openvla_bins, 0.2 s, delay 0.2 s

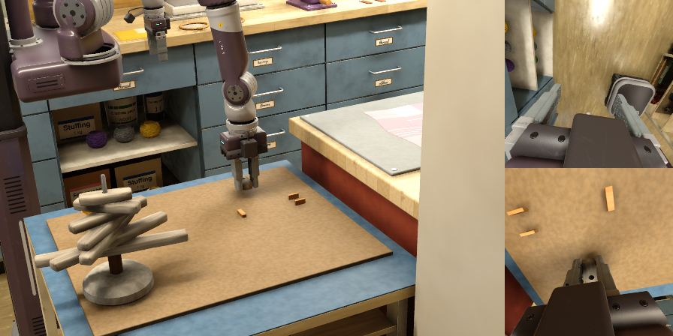R -14 33 1679, 6 91 40, -93 19 -31, 27. L -308 -373 2424, 5 92 40, 39 35 -85, 94. Base. Camera 737, -5 -92 -40

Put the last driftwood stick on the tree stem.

108 122 96 129 145 135 45 128 128 128 128 128 128 255 128 128 128
